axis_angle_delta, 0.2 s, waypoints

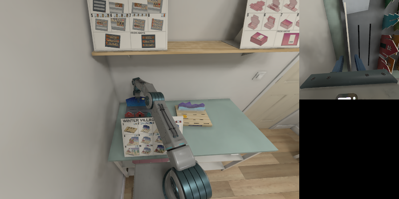R 754 222 111, 5 0 -100, -100 1 -5, 34. Base. Head -3 43. Camera 6 146 810, 73 -4 -68, -5 -100 0

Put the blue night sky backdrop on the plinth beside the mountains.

position: 0.0 0.0 0.0; gripper: 0.0
base: 0.0 0.0 0.0
